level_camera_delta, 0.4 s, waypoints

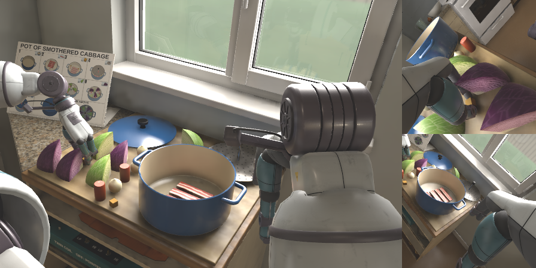R 143 377 462, 0 100 1, 11 -1 99, 119, tips 21 -14 152, 30 130 154, 6 130 154. L -330 637 946, 11 98 13, -76 0 65, 5, tips 22 -40 153, 24 -76 155, 8 -54 89. Base. Camera 672, 4 48 88, 100 -9 0

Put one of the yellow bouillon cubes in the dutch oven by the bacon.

Rt500500500i500500500m500500500 L513384493500471500497t500498500i500502499m500500500 B500500500
